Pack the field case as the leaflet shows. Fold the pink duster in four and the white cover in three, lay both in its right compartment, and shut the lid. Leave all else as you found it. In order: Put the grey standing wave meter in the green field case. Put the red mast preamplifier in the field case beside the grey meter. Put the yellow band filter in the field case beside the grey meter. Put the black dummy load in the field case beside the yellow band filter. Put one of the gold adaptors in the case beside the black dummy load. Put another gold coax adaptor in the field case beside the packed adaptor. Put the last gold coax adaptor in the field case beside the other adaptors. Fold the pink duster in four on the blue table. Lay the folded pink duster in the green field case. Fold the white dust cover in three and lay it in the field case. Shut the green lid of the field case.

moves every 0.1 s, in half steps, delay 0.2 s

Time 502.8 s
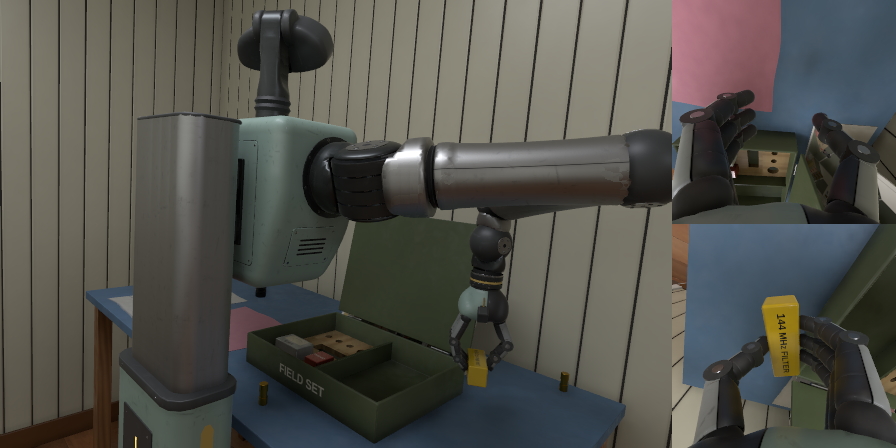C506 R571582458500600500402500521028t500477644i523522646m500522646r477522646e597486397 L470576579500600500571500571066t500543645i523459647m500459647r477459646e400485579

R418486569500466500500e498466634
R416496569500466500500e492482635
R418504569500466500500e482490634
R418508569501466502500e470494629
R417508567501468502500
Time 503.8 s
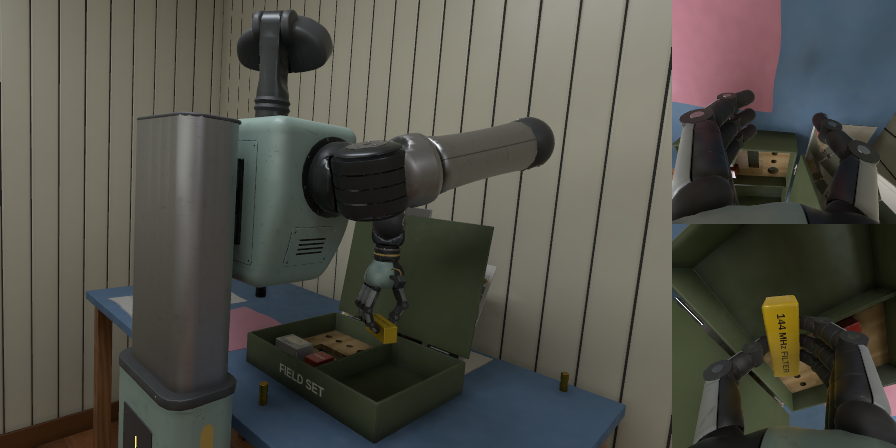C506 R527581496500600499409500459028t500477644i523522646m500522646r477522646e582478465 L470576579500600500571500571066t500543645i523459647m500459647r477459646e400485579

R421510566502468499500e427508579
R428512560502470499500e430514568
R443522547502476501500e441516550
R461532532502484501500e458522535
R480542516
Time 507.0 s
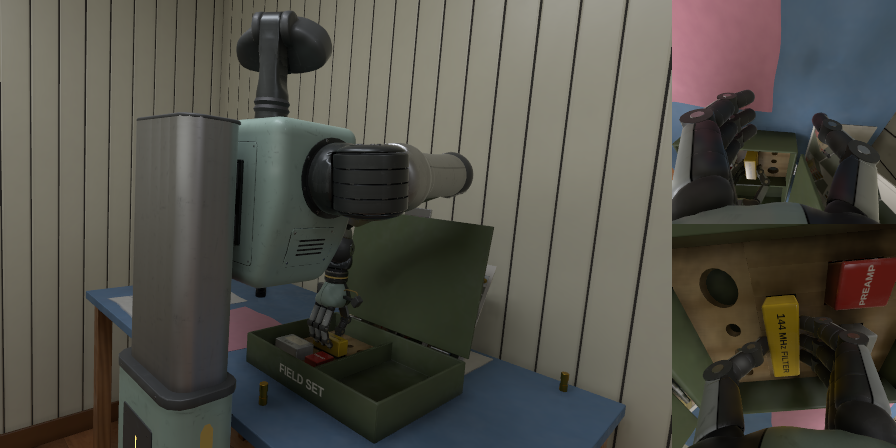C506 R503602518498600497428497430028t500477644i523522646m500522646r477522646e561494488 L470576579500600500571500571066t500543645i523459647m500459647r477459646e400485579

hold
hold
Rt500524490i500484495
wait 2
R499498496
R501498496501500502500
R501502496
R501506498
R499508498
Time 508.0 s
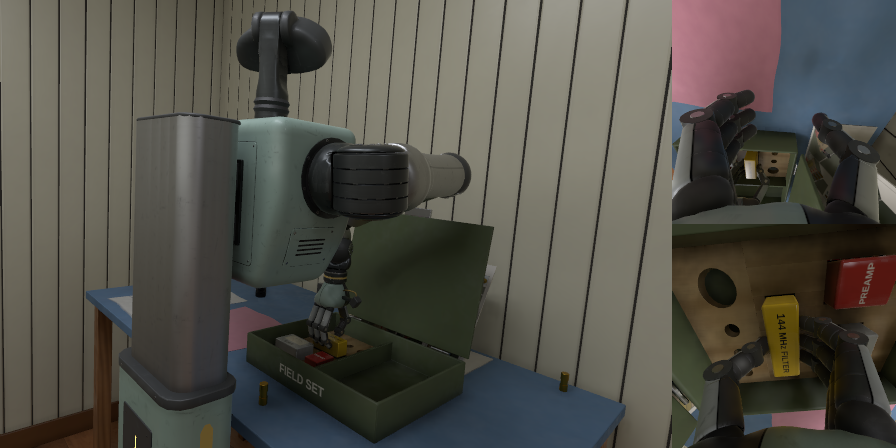C506 R502602518498600497428496431028t500477644i523522646m500522646r477522646e561494488 L470576579500600500571500571066t500543645i523459647m500459647r477459646e400485579

R499510496
R499514496
R501516496
R503512495
hold
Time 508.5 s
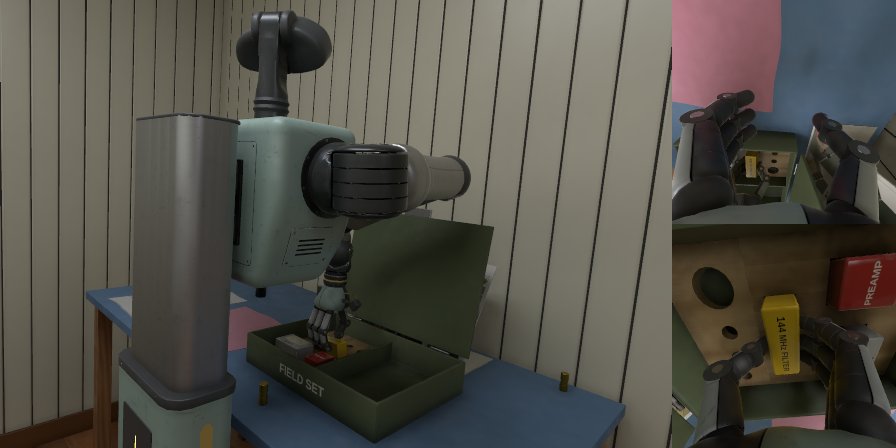C506 R502604518498600497428496430028t500477644i523522646m500522646r477522647e560496489 L470576579500600500571500571066t500543645i523459647m500459647r477459646e400485579

hold
Rt500525490r500484494
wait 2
R503502495
R503494495
R501486496
R501480496
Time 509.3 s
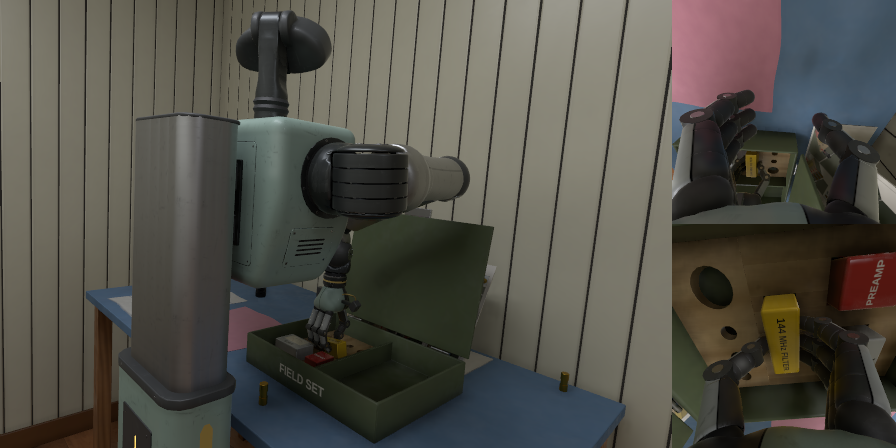C506 R502604518498600497428496430028t500477644i523522646m500522646r477522646e560495489 L470576579500600500571500571066t500543645i523459647m500459647r477459646e400485579

R499476496
R498478499
hold
R499494498
hold
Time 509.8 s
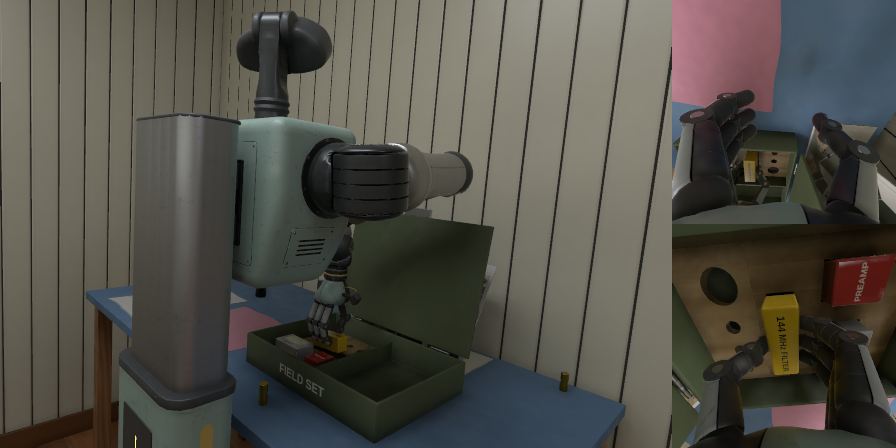C506 R502600518497600497428496430028t500476644i523522646m500522646r477522646e561493488 L470576579500600500571500571066t500543645i523459647m500459647r477459646e400485579

hold
hold
R501498496504500501500
R503498495507500502500
R503500495509500504500
R503500495507500504500
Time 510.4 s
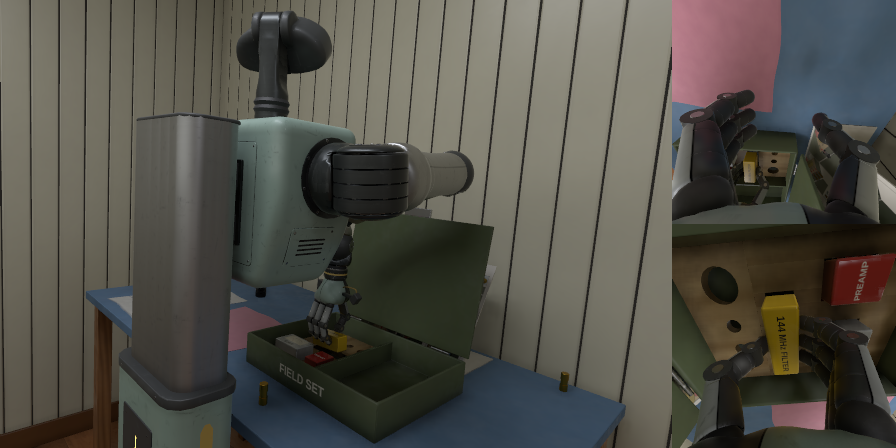C506 R502599518497600500428497430028t500476644i523522646m500522646r477522646e562493487 L470576579500600500571500571066t500543645i523459647m500459647r477459646e400485579

R501504496505500503500
R501508498t500524491m500486496r500485496
hold
hold
hold
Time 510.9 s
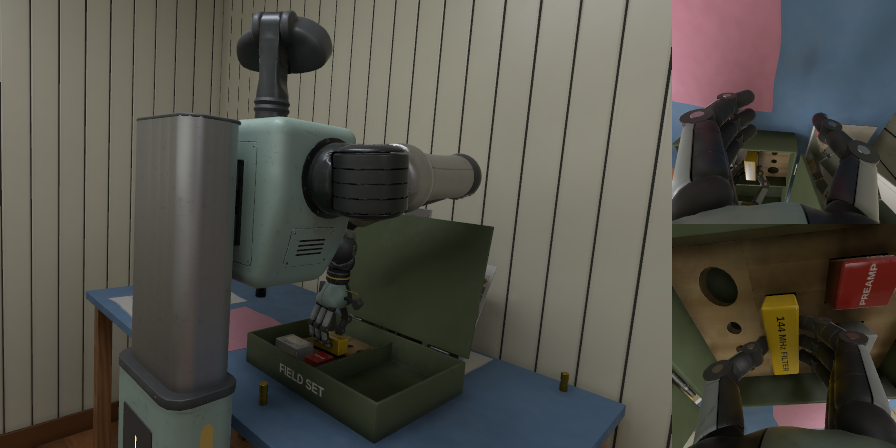C506 R503601518495600504428499430028t500476644i523522646m500522646r477522646e565494485 L470576579500600500571500571066t500543645i523459647m500459647r477459646e400485579

Rt500524491i500486495m500487496r500486495
Rt500523491r500487495
Rt500522491i500487495m500488496
Rt500522492r500488496
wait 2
R499502496501500502500
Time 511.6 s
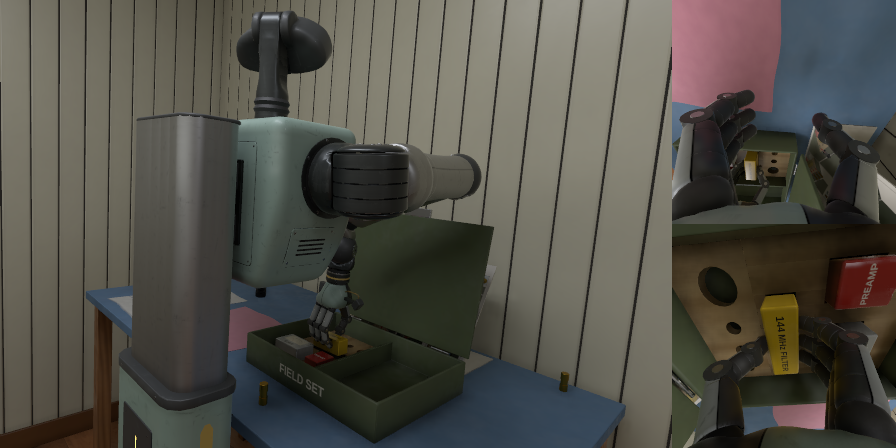C506 R503601518495600504428499430028t500476645i523522646m500522646r477522646e565494485 L470576579500600500571500571066t500543645i523459647m500459647r477459646e400485579

R499504496504500505500
hold
hold
hold
hold
hold
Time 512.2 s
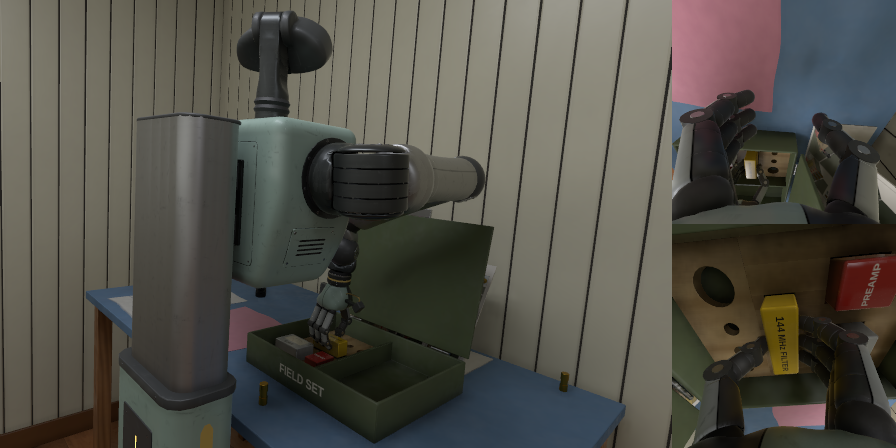C506 R502602518492600505428498430028t500476645i523522646m500522646r477522646e566495484 L470576579500600500571500571066t500543645i523459647m500459647r477459646e400485579

hold
R499498498
R499498498499500498500
R499502498
R499504498
R499508498
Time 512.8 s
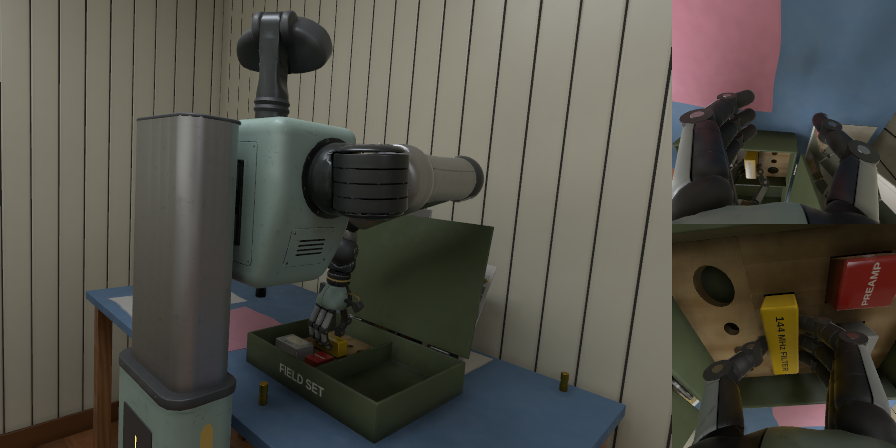C506 R502602518493600505428498430028t500476645i523522646m500522646r477522646e566495485 L470576579500600500571500571066t500543645i523459647m500459647r477459646e400485579

R501510498
R501512496
R499512496
R499508496
hold
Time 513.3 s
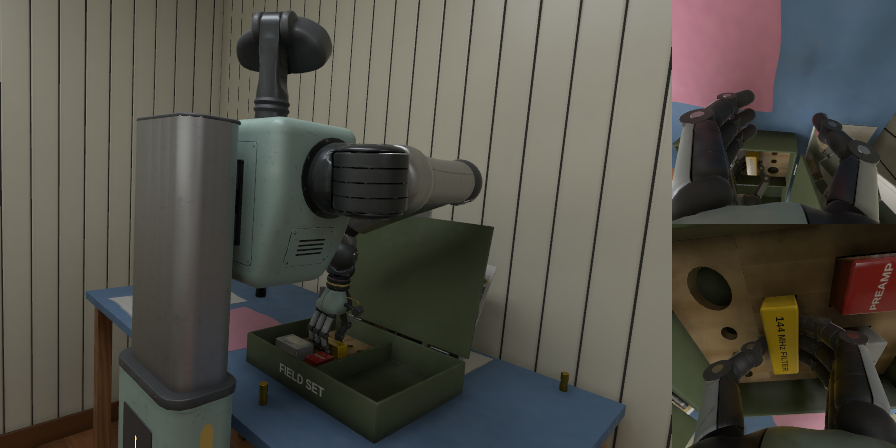C506 R502605518493600505428498430028t500476645i523522646m500522646r477522646e565498485 L470576579500600500571500571066t500543645i523459647m500459647r477459646e400485579

R499498498
Rt500523491r500487496
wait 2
R499500498t500512496i500493498m500494498r500494498 L490500515t500496500i500503500m500503500r500504500
R499496498t500499500i500499500m500499500r500499500 L481504536i500502500m500502500r500502500
R499482496i500501500m500501500r500501500 L471506558t500485498i500508499m500508499r500508499
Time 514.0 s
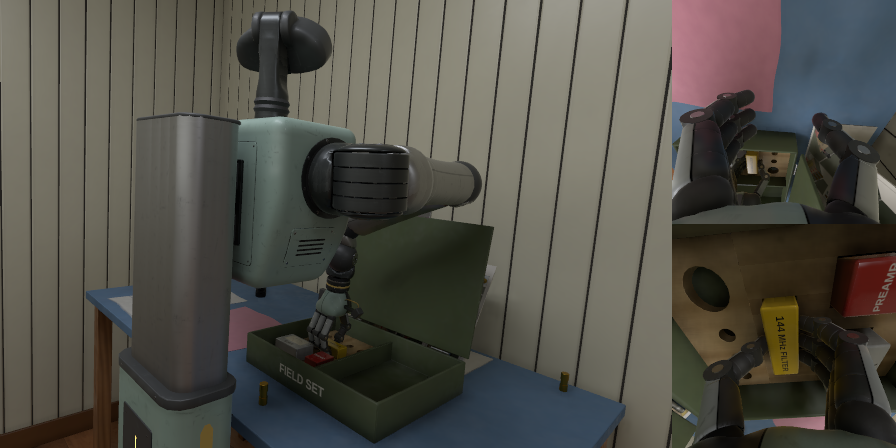C506 R502606518493600505428498430029t500476645i523522646m500522646r477522646e565498485 L469576580500600500571500571065t500543645i523459647m500459647r477460646e399486579

R499466496 L464508572t500498500i500502500m500502500r500502500
R499454498t500501500i500501500m500501500r500501500 L459510584t500491499i500505500m500505500r500505500e479506493
R501446498t500500499i500501500m500501500r500501500 L457510589t500504501i500499501m500499501r500498501
R506436492t500495500i500506500m500506500r500506500e511450487 L454508594502502499500i500499500m500499500
R517430485m500506500r500506500 L454510594
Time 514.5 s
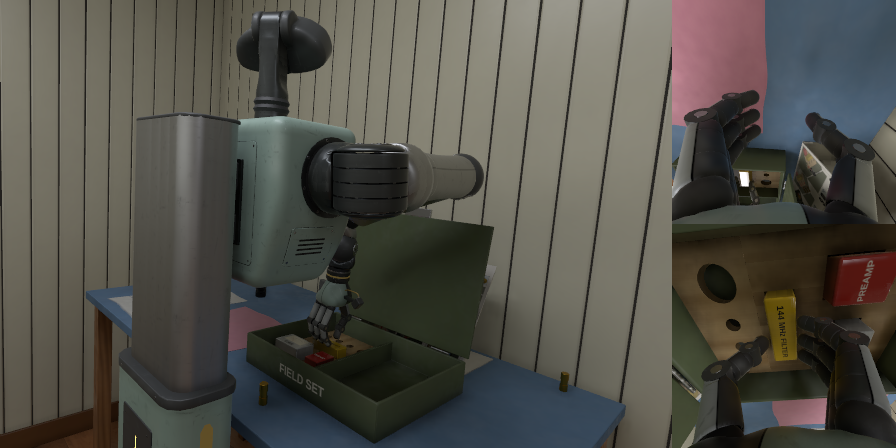C506 R502597518493600505428498430032t500474645i523523646m500523646r477523646e566492484 L460579601500600499571500571051t500534644i523465647m500465647r477465646e393489577

R541444468i500505500m500505500r500505500 L455510592r500499500
R567464450499500498500i500503500 L458510593
R583480441 L459508591
R590486437498498499500t500499500m500501500r500501500 L457508591e537492514
R592488435 L455512592
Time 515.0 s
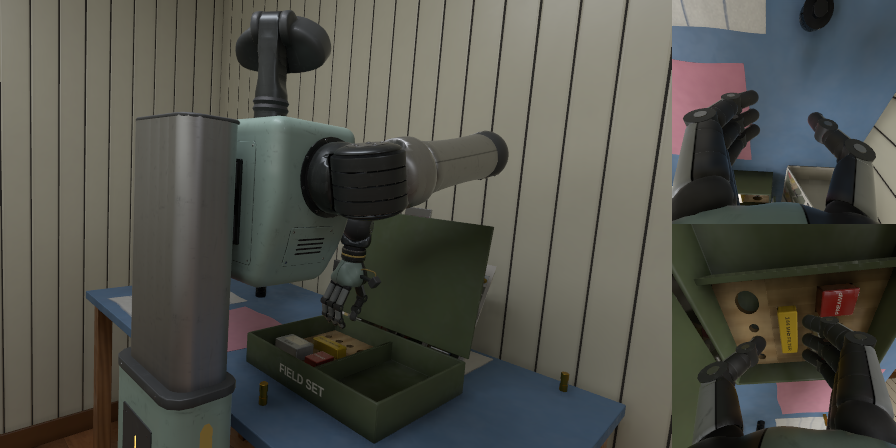C506 R516584509494600505428499430042t500469645i523530646m500529647r477529647e578482471 L447582627500600499571500570057t500538645i523463646m500463647r477463647e396490579

R588490436497500497500 L458516587502502501500
R586490436e544486406 L466530570
R588490436e538484398 L477542550
R592488435499500498500e535490388 L485546527
R592488435 L494538508
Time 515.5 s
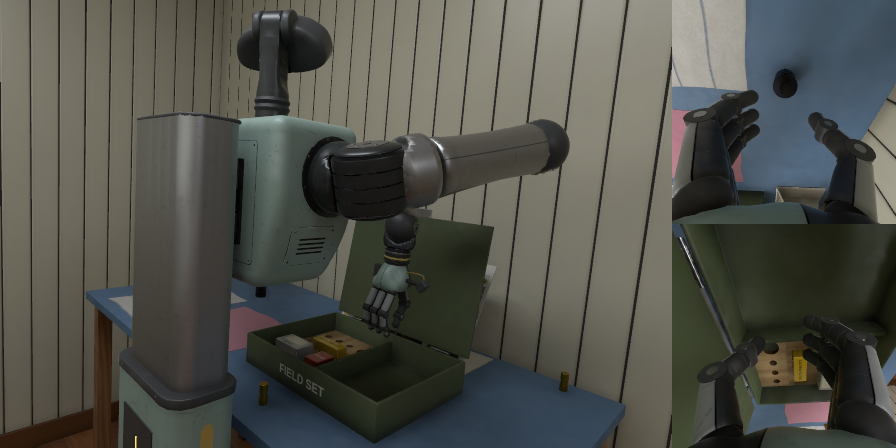C506 R540582492496600503429499430043t500469645i523530646m500530647r477530647e593478444 L437590649500600499572501569057t500538645i523463646m500463647r477463647e411492584

R590488435497500497500 L498520501
R588488436
R590488435
R590490435499500496500e497506399
R590490437e490506407 L501498496
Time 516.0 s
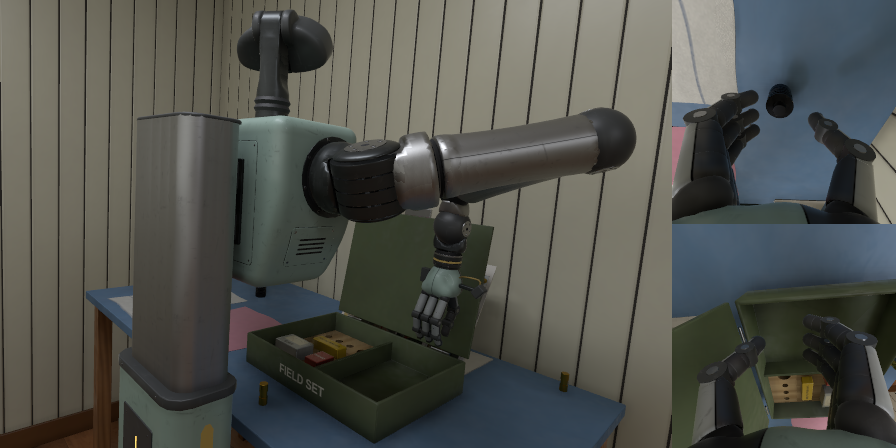C506 R565579475497600502429499430043t500469645i523530646m500530647r477530647e598479412 L436595650500600500572500569057t500538645i523463646m500463647r477463647e413495584

R586488438497498497500
R581490442
R573492448
R555494460
R537494471
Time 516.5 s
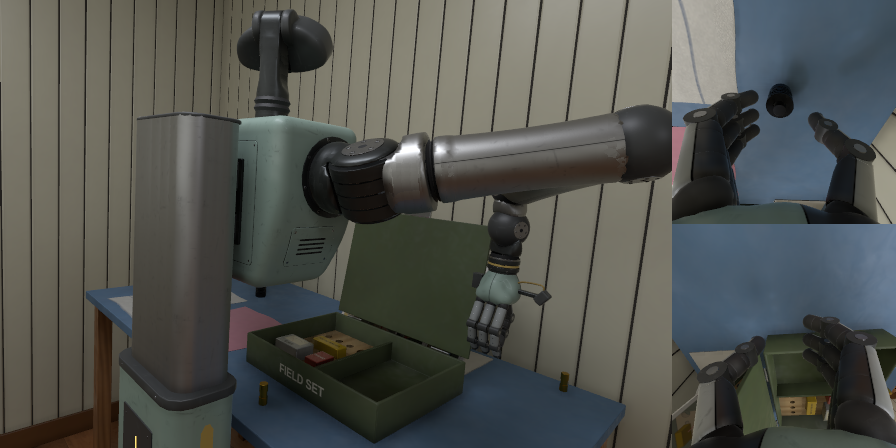C506 R588576459499600501429500429043t500469645i523530646m500530647r477530647e595483389 L436595650500600500572500569057t500538645i523463646m500463647r477463647e413495584

R518496484499500496500
hold
hold
hold
hold
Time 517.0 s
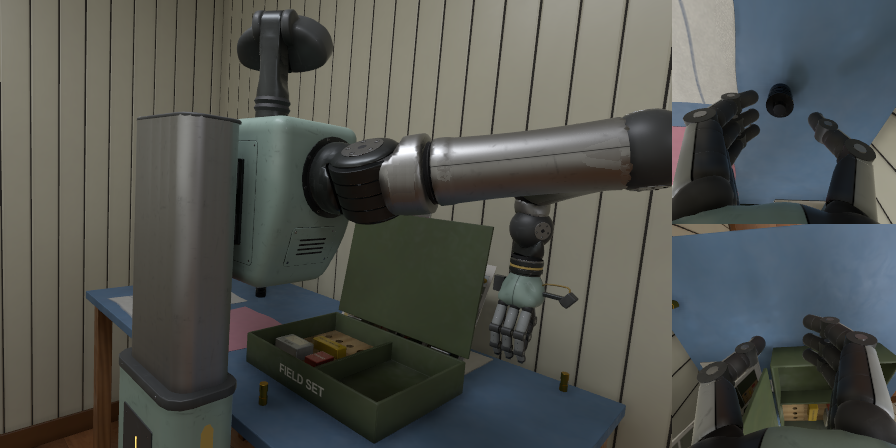C506 R593576456500600500429500429043t500469645i523530646m500530647r477530647e593484385 L436595650500600500572500569057t500538645i523463646m500463647r477463647e413495584

Le500508500
L501496496
hold
hold
hold
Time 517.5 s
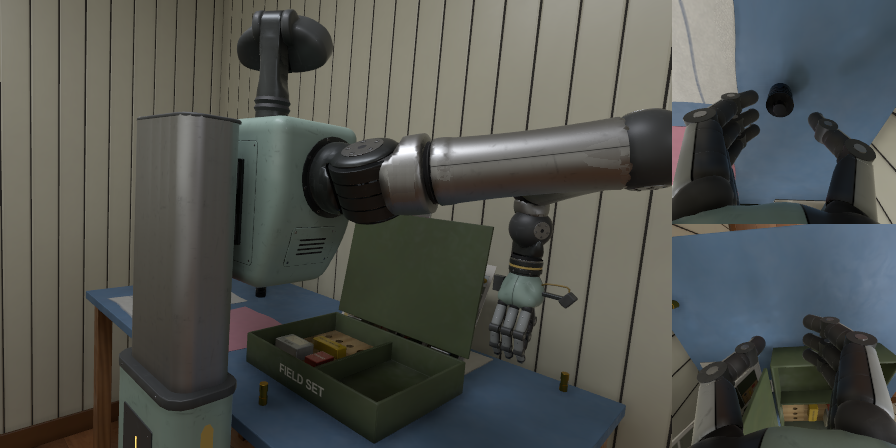C506 R593576456500600500429500429043t500469645i523530646m500530647r477530647e593484385 L437595650500600500572500569057t500538645i523463646m500463647r477463647e413496584

L499510488e494514500
L497522482e487524497
R499498498 L496530487
L498530494
L501530498
L501526496
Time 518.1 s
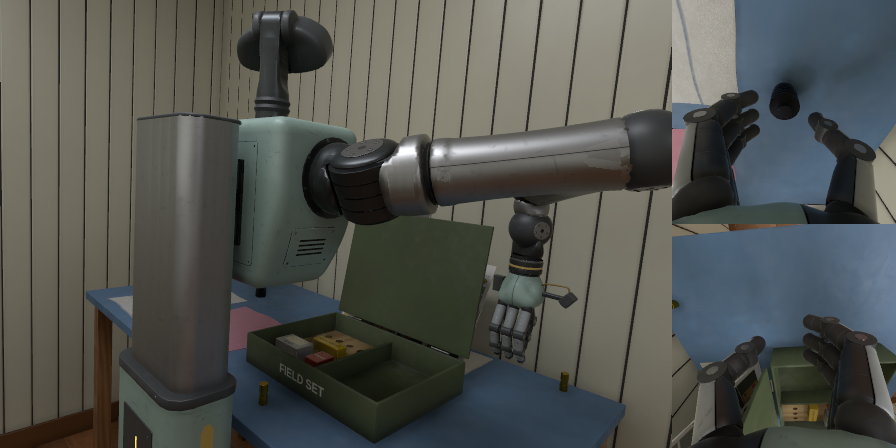C506 R593575456500600500429500429043t500469645i523530646m500530647r477530647e593485385 L436600648500600500572500569057t500538645i523463646m500463647r477463647e411500584

L499514496
hold
L499498498
hold
hold
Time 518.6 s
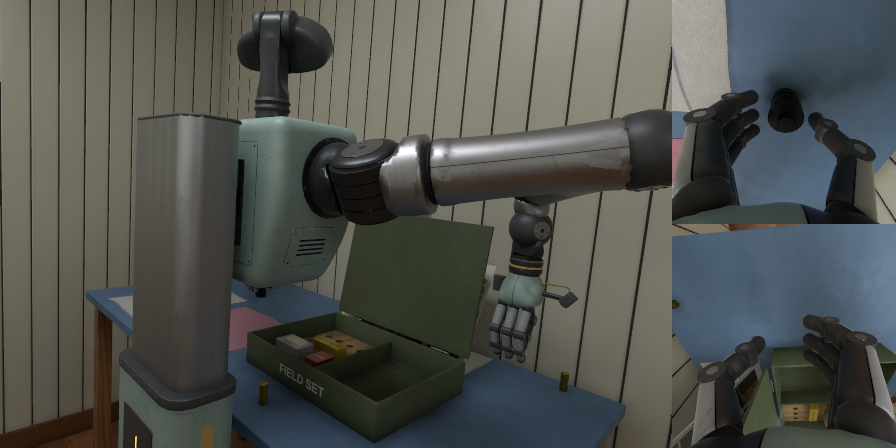C506 R593575456500600500429500429043t500469645i523530646m500530647r477530647e593485385 L436605648500600500572500569057t500538645i523463646m500463647r477463647e412502584

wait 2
L499498498t500496500i500503500m500504500r500504500
L500498500502498499500t500493500i500507500m500507500r500507500
Lt500490500i500510500m500510500r500510500
Lt500490500i500511500m500511500r500511500
Lt500491498i500504499m500504499r500505499
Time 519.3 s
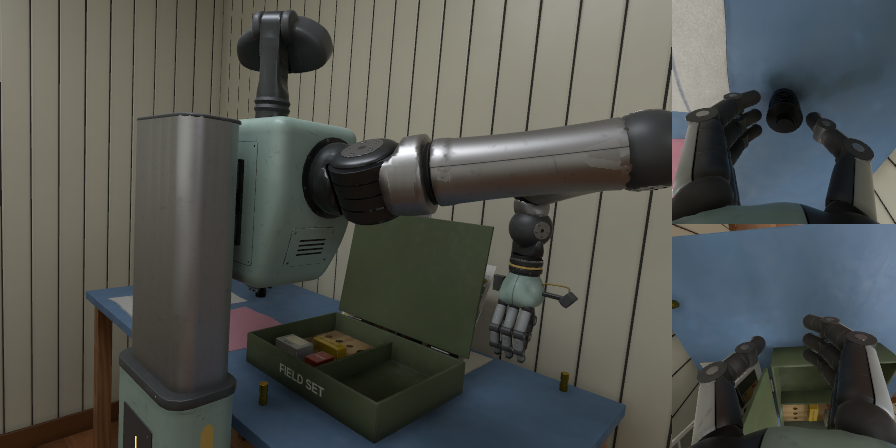C506 R594576456500600500429500429043t500469645i523530646m500530647r477530647e593485385 L437605648500600500571500570046t500533645i523469647m500469647r477469647e412502584

Lt500499500i500501500m500501500r500501500
Lt500499500i500502500r500502500
Lt500493498i500504499m500505499r500504499
Lt500482495i500508499m500510498r500509498
Lt500485495m500508498r500507498
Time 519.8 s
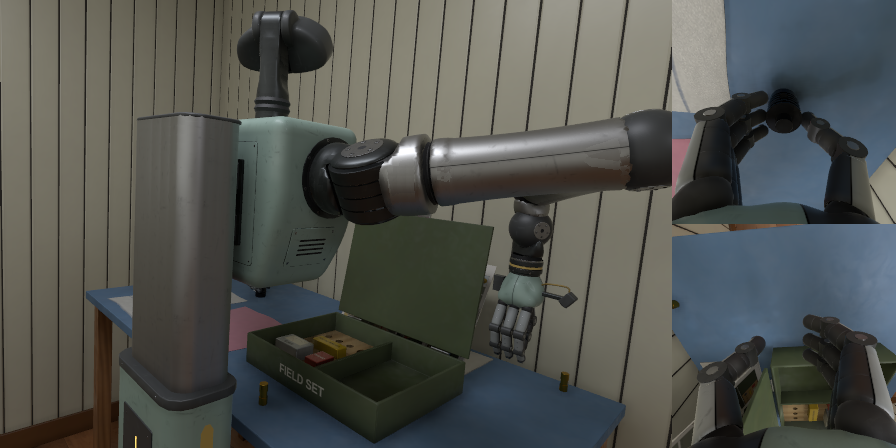C506 R594576456500600500429500429043t500469645i523530646m500530647r477530647e593485385 L437605648500600500571500570036t500527645i523475646m500473647r477476646e412502584

Lt500489497m500510498
L499496498i500505499m500513497r500502500
L499476498m500512498
L499452496t500492498i500504499m500510498
L499428496t500493498i500503499m500509498r500499500
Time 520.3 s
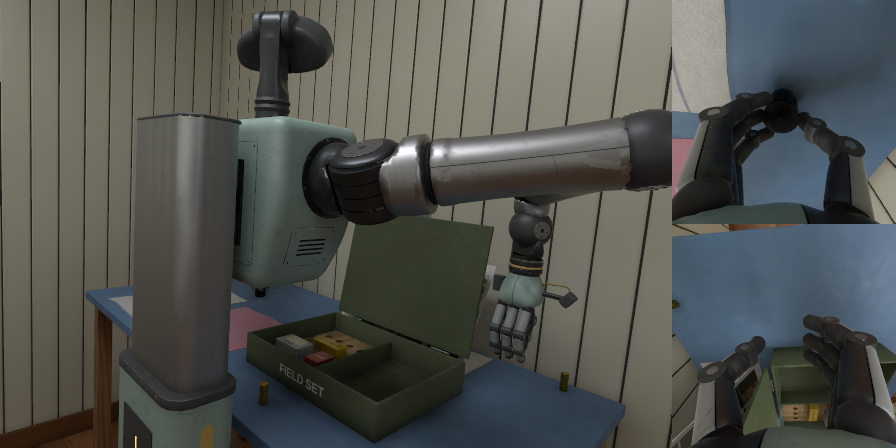C506 R594576456500600500429500429043t500469645i523530646m500530647r477530647e593485385 L436604648500600500571500570033t500523644i523478646m500472647r477483645e411501584

L502416493t500495499i500502499m500508498r500498500
L512418478500504500500t500496500i500501500m500507499r500497501
L522432454498506501500
L536454430500510500500t500496499
L547476410500512500500t500497499i500501500m500506499
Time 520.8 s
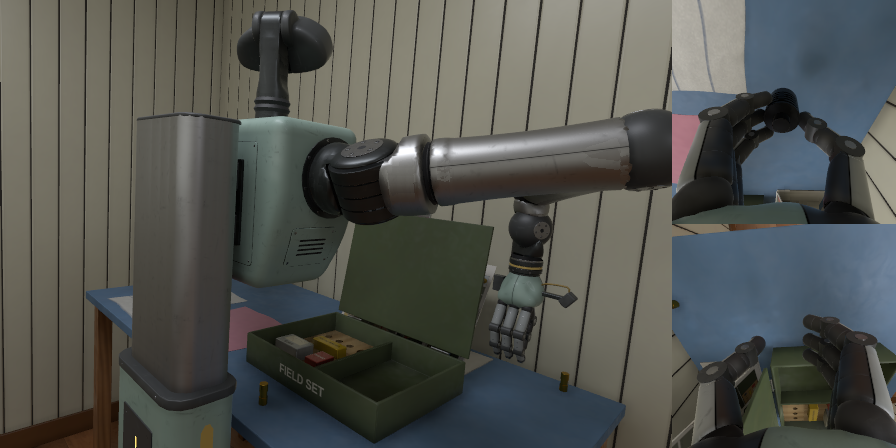C506 R593576456500600500429500429043t500469645i523530646m500530647r477530647e593485385 L439585644500600501573500568034t500525645i523477646m500472647r477480646e403493582

L554486397498514501500t500498499i500500499m500505499r500498500e470494488
L556488397498516501500t500499500i500499500e479494491
L556488397498514501500e488496495
L552490398498514501500e498496499
L554490397498514501500t500497499
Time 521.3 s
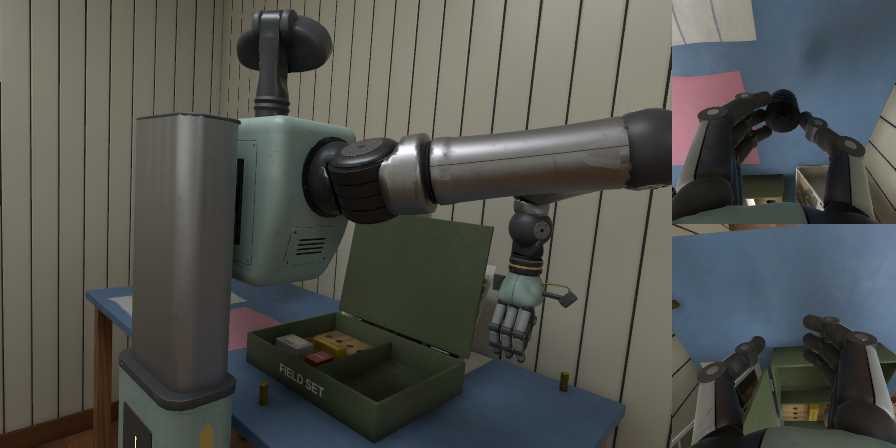C506 R594576456500600500429500429043t500469645i523530646m500530647r477530647e594484385 L453581618500600501581500559035t500526645i523477646m500473647r477478646e394492578

L554488397499514498500t500497499i500501500e514486504
L555492399498514499500t500501500i500500501r500498501e523476508
L554492397498514501500
L554490397498514501500
L554490397498516499500i500500499e556474513
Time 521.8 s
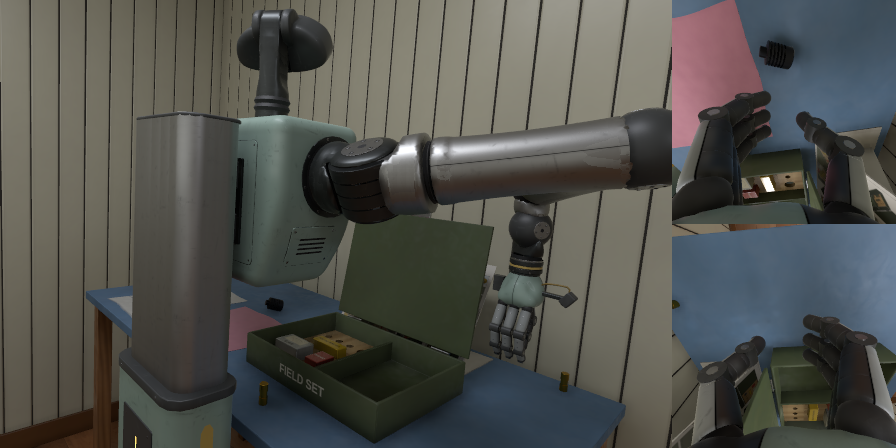C506 R593576456500600500429500429043t500469645i523530646m500530647r477530647e594484385 L468578591500600501588500547029t500524645i523476647m500477646r477477647e399488579

L554490397498516499500i500500499e566462513
L553490400498514501500e576462512
Re501496502 L552490398498514501500
L555488399500514500500
L557490399499514498500
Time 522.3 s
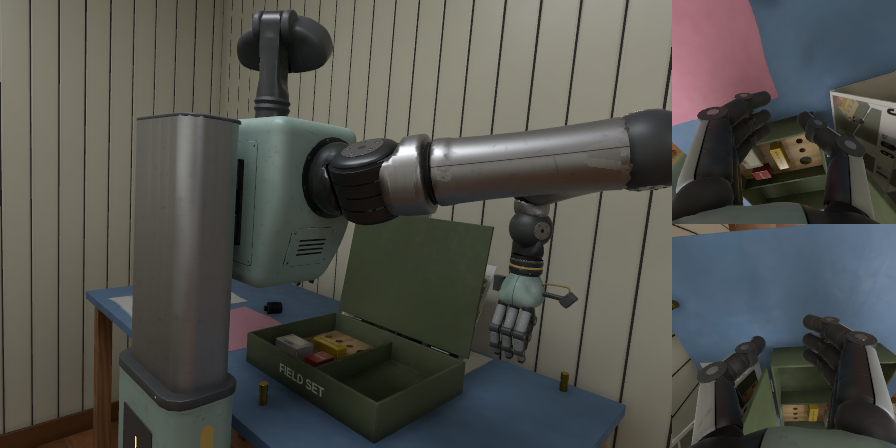C506 R594576456500600500429500429043t500469645i523530646m500530647r477530647e593484385 L483576564500600501594500535030t500525645i523476646m500477646r477477647e417479583

L556496403498514499500
L563502407498516501500
L572508415498514501500e626490477
L582514423498514499500
L584520431499514498500
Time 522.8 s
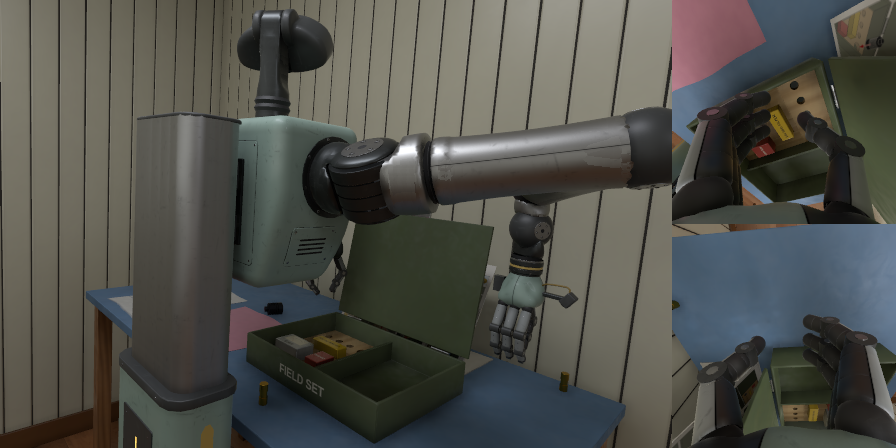C506 R594576456500600500429500429043t500469645i523530646m500530647r477530647e593484385 L501576538499600501598501522030t500525645i523476646m500477646r477477647e449475580

L583522433499514498500
L578524437499514498500
L564530449499512498500
L544538465500508500500
L522546481e538528481
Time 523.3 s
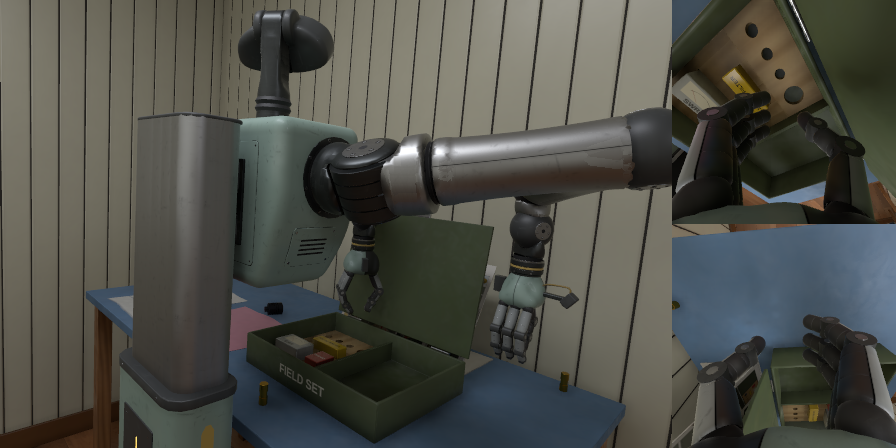C506 R594576455500600500429500429043t500469645i523530646m500530647r477530647e593484385 L523583521500600500600500509030t500525645i523476646m500477646r477477647e477479569

L509552493e524530489
L500546500
L496534501
L496518501499500498500
hold
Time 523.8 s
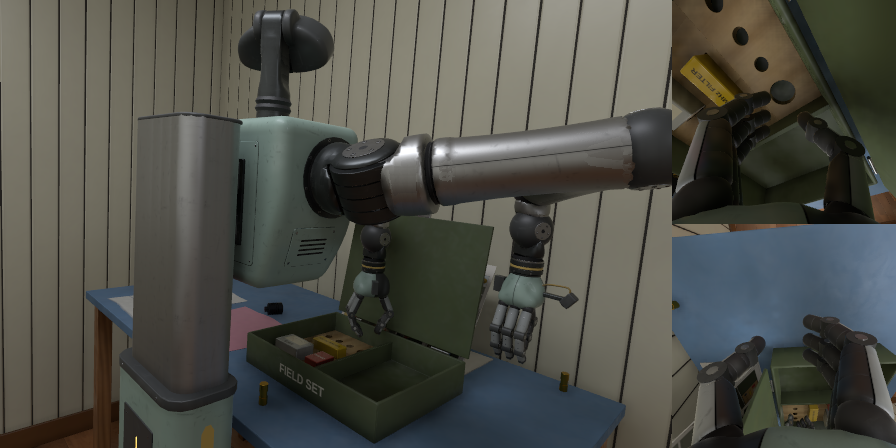C506 R594576456500600500429500429043t500469645i523530646m500530647r477530647e593484385 L526595518499600500600501507030t500525645i523476646m500477646r477477647e484487566

hold
L498498499
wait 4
L496498501
L495500504
hold
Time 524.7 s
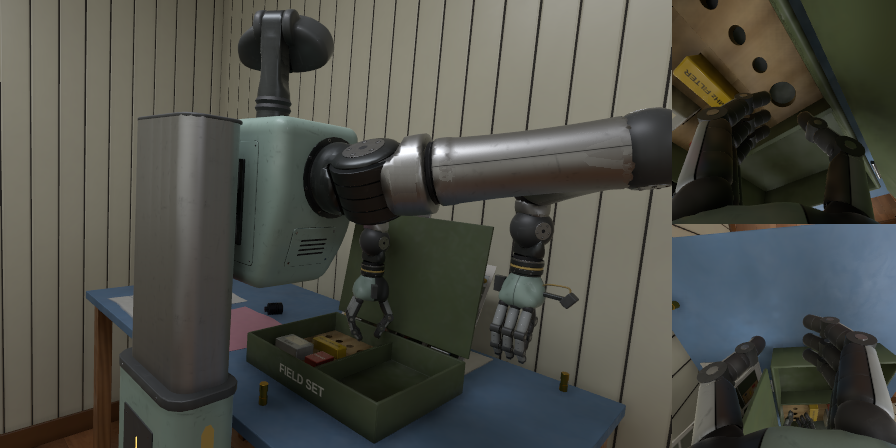C506 R594576456500600500429500429043t500469645i523530646m500530647r477530647e593484385 L526596518500600500600500507030t500525645i523476646m500477646r477477647e484488567

hold
hold
L490486493
L484474486
L481466483
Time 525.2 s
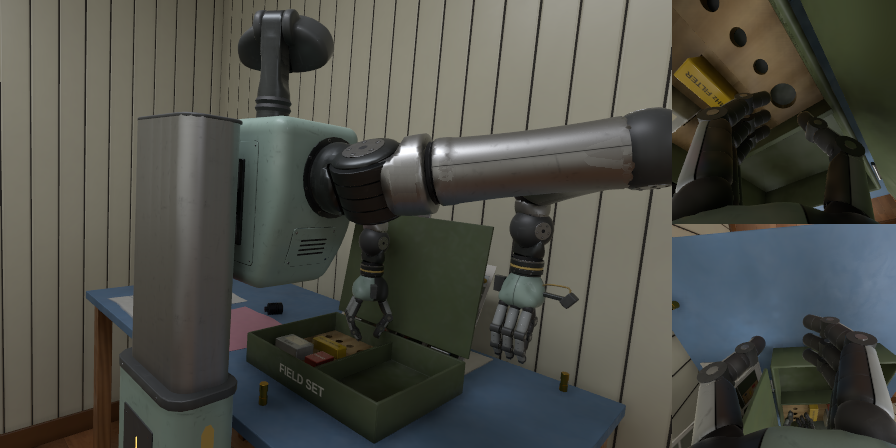C506 R594576456500600500429500429043t500469645i523530646m500530647r477530647e593484385 L525595518500600500600500507030t500525645i523476646m500477646r477477647e483487567

L478462481
L478466481
L484474486
L490486493
hold
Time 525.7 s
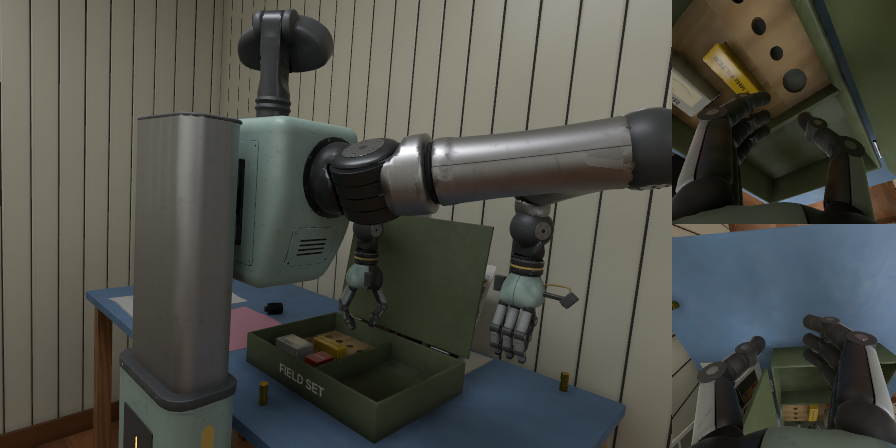C506 R594576455500600500429500429043t500469645i523530646m500530647r477530647e593484385 L521586514500600500600500507030t500525645i523476646m500477646r477477647e482482567

hold
Lm500499500
L498498499t500507502i500488503m500493502r500489502
Lt500524505i500464503m500476504r500463503
Lt500540503i500444496m500461503r500437492
Lt500540499i500442486m500458498r500441485
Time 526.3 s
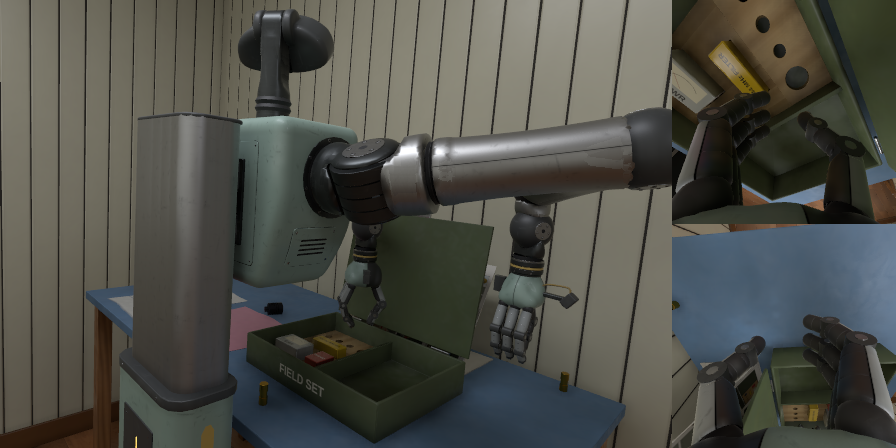C506 R594576456500600500429500429043t500469645i523530646m500530647r477530647e593484385 L520586513500600500600500507037t500528646i523470648m500473648r477471648e482482567

Lt500532495i500456481
Lt500519495i500477486r500484490
Li500488490m500495498r500489492
Lt500504498r500492494
Lt500502499r500494495
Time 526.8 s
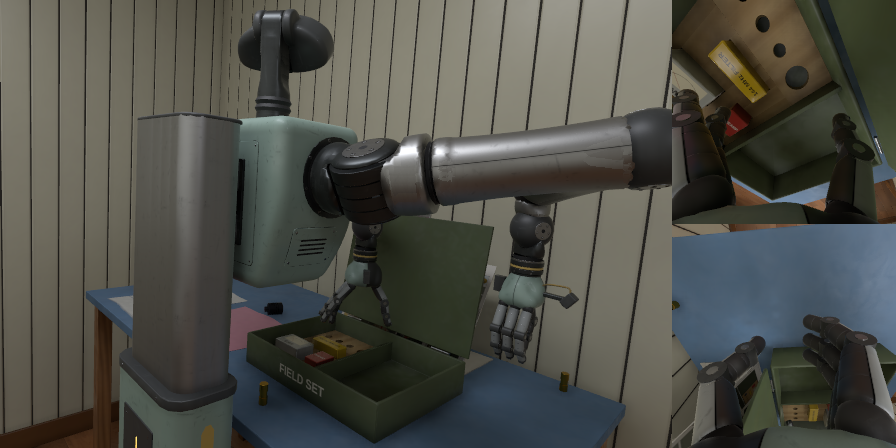C506 R594576456500600500429500429043t500469645i523530646m500530647r477530647e593484385 L520586513500600500600500507126t500573646i523402633m500427647r477405635e482482567

Lr500497497 B493495500
B482486500
B470477500
B461470499
B455466499
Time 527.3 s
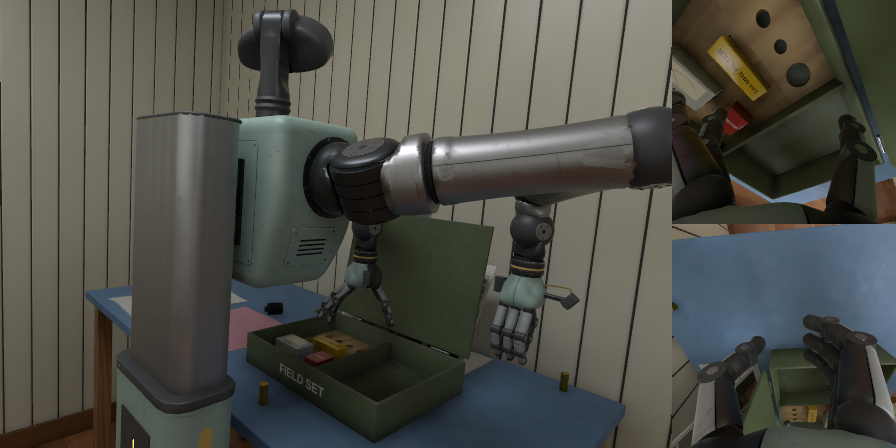C506 R593576451500600500429500429043t500469645i523530646m500530647r477530647e592484376 L520586509500600499600500508126t500576645i523398629m500426647r477398629e481482558

B456467499
B460470499
B468476500
B479484500
hold
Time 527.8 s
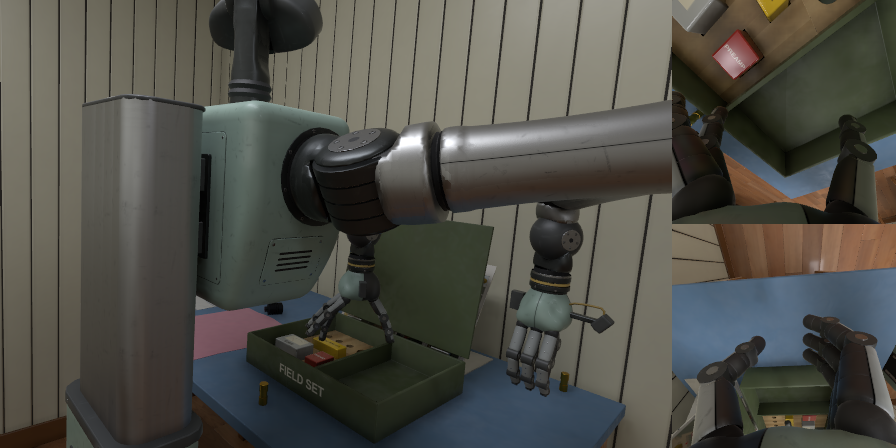C506 R589576420500600501429501429044t500469645i523530646m500530647r477530647e588484349 L516585478500600501600500507126t500576645i523398629m500426647r477398629e477482531

hold
hold
hold
hold
hold
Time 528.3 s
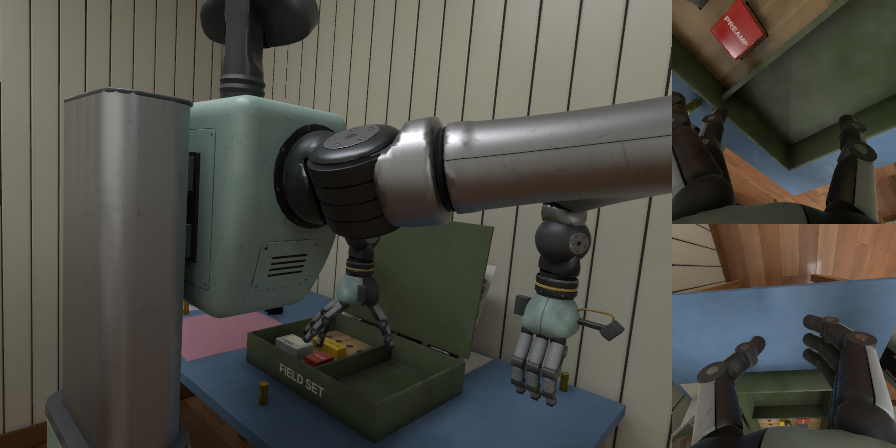C506 R589576418500600500429500429044t500469645i523530646m500530647r477530647e588484347 L515586476500600500600500507126t500576645i523398629m500426647r477398629e476482528

hold
hold
hold
hold
L487496518497492497500t500498500m500502500
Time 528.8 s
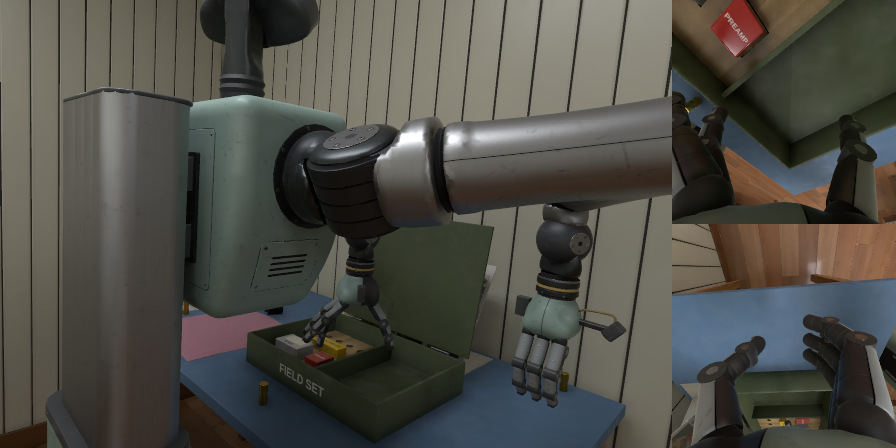C506 R588576416500600500429500429044t500469645i523530646m500530647r477530647e588484346 L515586474500600500600500507126t500576645i523398629m500426647r477398629e477482528

L477494542495482495500t500494500m500505500
L465492568490472495500t500491500m500508500
L459492582487466491500t500490500m500510500
L452490595485462490500t500489500m500510500
L449490600483460490500t500491500m500510500e343512547
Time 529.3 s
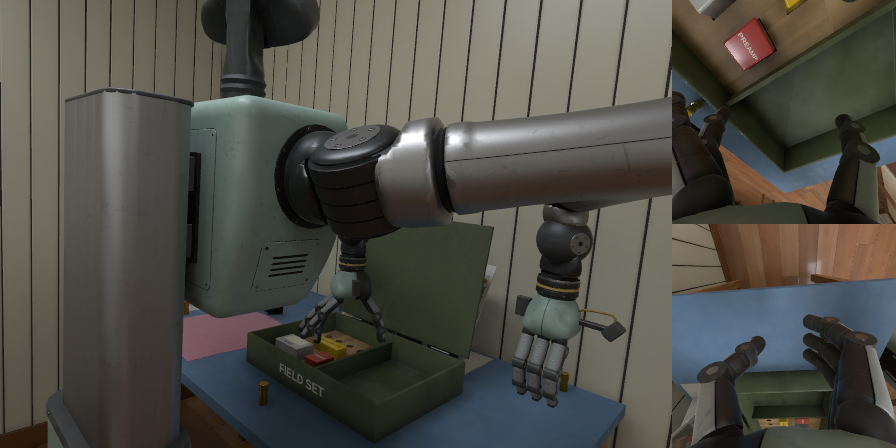C506 R588576416500600500429500429044t500469645i523530646m500530647r477530647e588484346 L510585485504600495597498523117t500569645i523398629m500433647r477398629e457483540

L449490600485458490500t500493500m500510500
L450488602485456490500t500494500m500511500
L449490600485458492500t500494500m500511500
L449490604485458492500t500493500m500511500
L448490602483458490500t500492500m500511500
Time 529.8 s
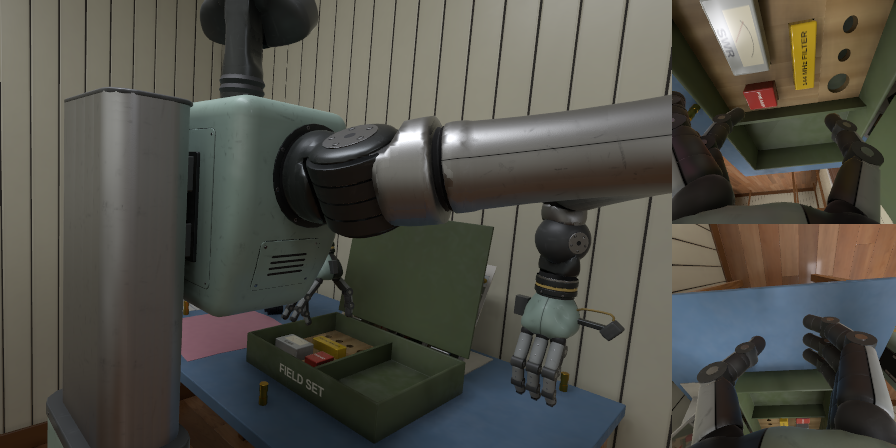C506 R588576416500600500429500429044t500469645i523530646m500530647r477530647e588484346 L498582512518597484581495559090t500557645i523398629m500449647r477398629e415488546

L448492602485456490500t500492500m500504500
L448498600488456487500t500491500m500505500
L449504598492458486500t500491500
L449510598495458483500t500491500
L450514595499458482500t500500499i500500501m500506499r500500501
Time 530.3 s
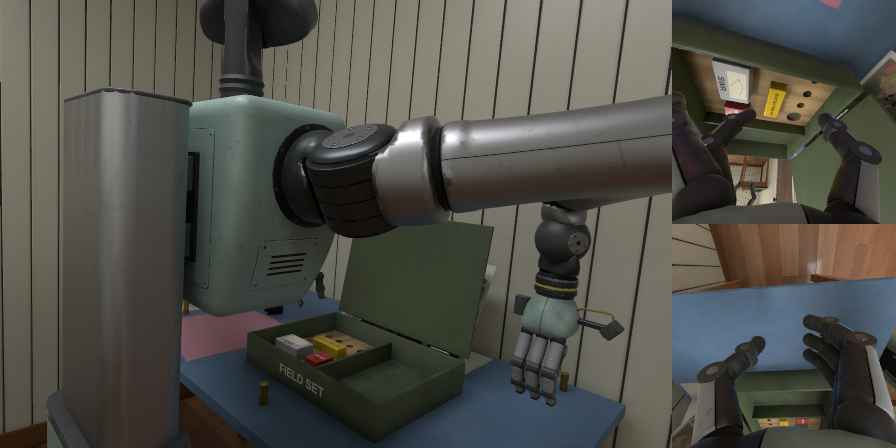C506 R588576417500600500429500429044t500469645i523530646m500530647r477530647e588484346 L484581539535592481550499586068t500547646i523398629m500460647r477398629e386496538

L450516595499458482500t500489498i500502502m500523495r500502502
L448516596499458482500t500499500i500500501m500500499r500500501
L448516596499456482500t500497500m500498501
L452516595501456481500m500488502
L452518595501458481500m500494501
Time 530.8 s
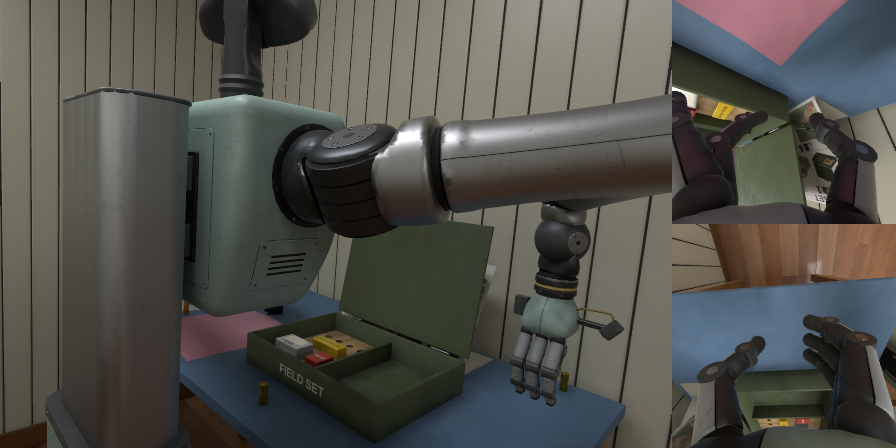C506 R588575417500600500429500429044t500469645i523530646m500530647r477530647e588484346 L471585566554584497512496599049t500539645i523397629m500472645r477397629e371501529

L452518593499458482500i500498498r500498498
L457514583499460484500i500498498r500498498
L461512574500466485500
L471510558501474487500
L480506539501480489500
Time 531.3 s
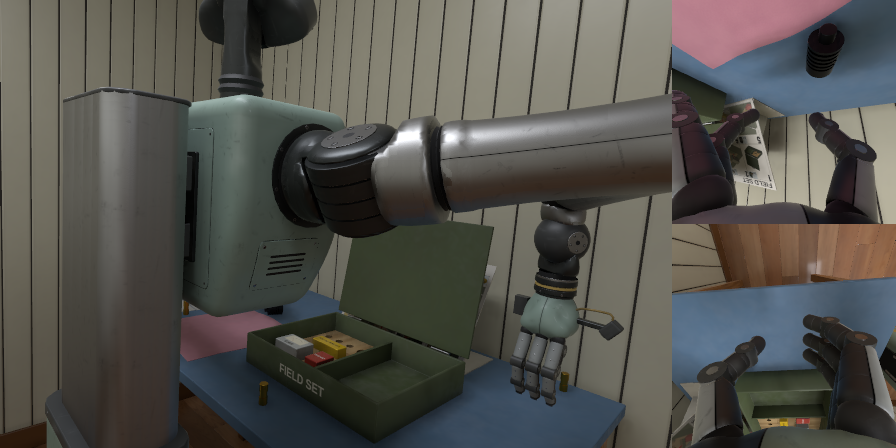C506 R588575417500600500429500429044t500469645i523530646m500530647r477530647e588484346 L459590592564574519473498596057t500539645i523399631m500463647r477399631e367503526

L489502520501488496500i500497497
Lr500497497
hold
hold
hold
